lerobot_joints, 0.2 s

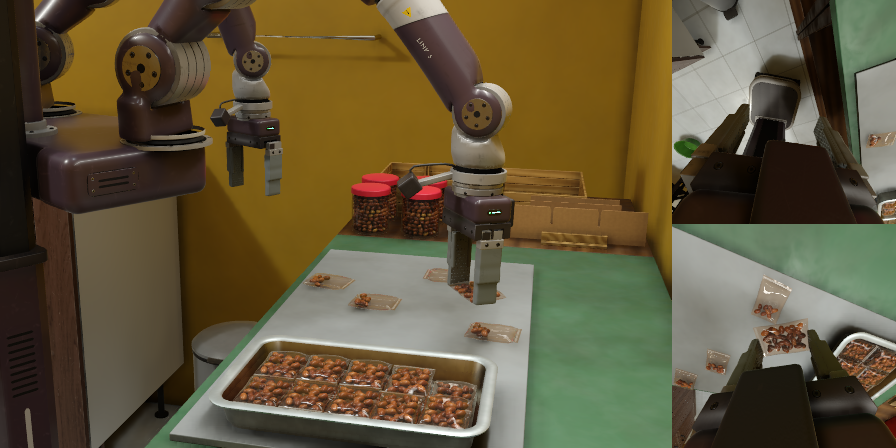R joints 66 38 29 75 -2 38 -37, 240 -602 893, -2 0 -100, -46 -89 1, 65. L joints -37 41 -3 120 0 22 37, 349 -32 919, 0 0 -100, 0 -100 0, 94. Torso joints 734. Base. Camera -606 -1205 1248, 68 68 -26, 71 -70 1
{"right_j1.pos": 66.1, "right_j2.pos": 38.0, "right_j3.pos": 29.4, "right_j4.pos": 75.0, "right_j5.pos": -1.5, "right_j6.pos": 38.0, "right_j7.pos": -37.4, "right_grip.pos": 69, "left_j1.pos": -37.2, "left_j2.pos": 40.7, "left_j3.pos": -2.8, "left_j4.pos": 120.1, "left_j5.pos": 0.2, "left_j6.pos": 22.0, "left_j7.pos": 37.0, "left_grip.pos": 100, "t1.pos": 733.6, "forward.pos": 0.0, "left.pos": 0.0, "turn_left.pos": 0.0}

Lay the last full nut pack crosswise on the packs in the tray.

{"right_j1.pos": 73.5, "right_j2.pos": 40.5, "right_j3.pos": 28.6, "right_j4.pos": 72.3, "right_j5.pos": -5.3, "right_j6.pos": 38.1, "right_j7.pos": -29.4, "right_grip.pos": 59, "left_j1.pos": -37.2, "left_j2.pos": 40.8, "left_j3.pos": -2.8, "left_j4.pos": 120.1, "left_j5.pos": 0.1, "left_j6.pos": 22.0, "left_j7.pos": 37.1, "left_grip.pos": 100, "t1.pos": 733.6, "forward.pos": 0.0, "left.pos": 0.0, "turn_left.pos": 0.0}
